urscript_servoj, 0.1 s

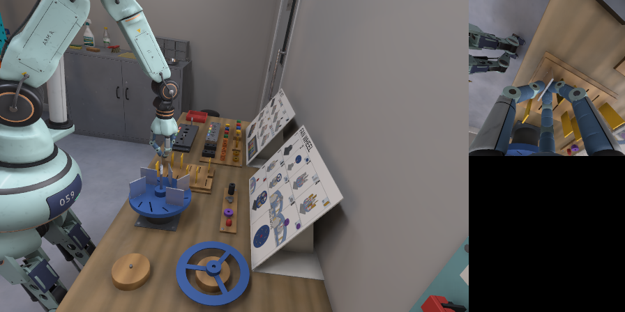R joints -37 22 125 -8 28 38, 300 239 71, 0 0 -100, 100 10 0, 4, tips 0 -13 147, 8 5 147, -7 5 147. Torso joints 295. Base. Camera 607 -606 569, -4 88 -47, 98 12 14
servoj([-0.6486, 0.3759, 2.1851, -0.1387, 0.4930, 0.6716])
rq_move(248)
set_thumb([0.000, -0.013, 0.147])
set_index([0.008, 0.005, 0.147])
set_middle([-0.007, 0.005, 0.147])
set_torso([0.295])
set_base([0.000, 0.000, 0.0000])

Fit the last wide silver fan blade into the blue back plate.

servoj([-0.6487, 0.3749, 2.1851, -0.1385, 0.4942, 0.6714])
rq_move(255)
set_thumb([0.000, -0.001, 0.142])
set_index([-0.005, -0.003, 0.140])
set_middle([0.003, -0.002, 0.140])
